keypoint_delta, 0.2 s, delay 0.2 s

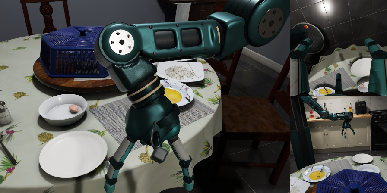R 14 365 332, -4 100 -2, -90 -2 43, 148, tips 0 -83 153, 72 41 153, -71 41 153. Camera 549, 1 52 85, 100 -2 0

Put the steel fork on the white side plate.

R530503565410504470515486507t500515500i483490500m517490500
